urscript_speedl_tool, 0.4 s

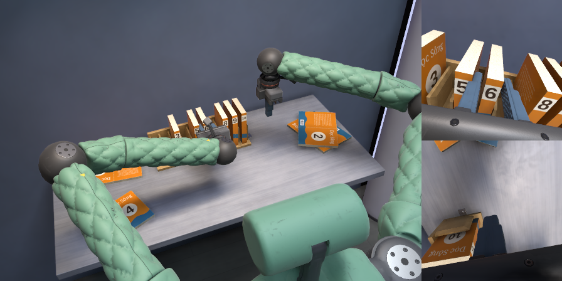R 143 886 1149, 0 100 0, 32 0 -95, 0. L -90 927 1145, -31 21 93, 95 0 32, 30. Base. Camera 1067, -5 66 75, 100 8 0

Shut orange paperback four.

speedl(in_tool([0.000, 0.000, 0.000, 0.00, 0.00, 0.00]), a=5) # right
rq_move(255) # right
speedl(in_tool([0.000, 0.000, 0.000, 0.00, 0.00, 0.00]), a=5) # left
rq_move(174) # left
set_base([0.000, 0.000, 0.000])
